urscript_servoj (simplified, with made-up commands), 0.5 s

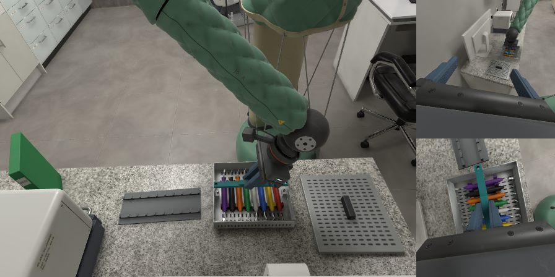R joints -59 128 27 114 83 -77 -16, 635 -488 77, -15 -47 -87, -95 30 0, 14. L joints 54 26 -23 102 96 -79 132, 810 67 444, 10 -92 -37, -95 2 -31, 110. Torso joints 695. Base. Camera 955 -644 643, -65 13 -75, 28 96 -8
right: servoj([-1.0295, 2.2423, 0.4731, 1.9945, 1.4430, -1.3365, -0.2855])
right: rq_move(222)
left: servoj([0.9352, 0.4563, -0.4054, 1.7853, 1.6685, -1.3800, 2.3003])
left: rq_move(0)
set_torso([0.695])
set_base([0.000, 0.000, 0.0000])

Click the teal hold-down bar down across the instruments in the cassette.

right: servoj([-1.0368, 2.2469, 0.4751, 1.9914, 1.4419, -1.3314, -0.2833])
right: rq_move(255)
set_base([0.000, 0.000, -0.0001])
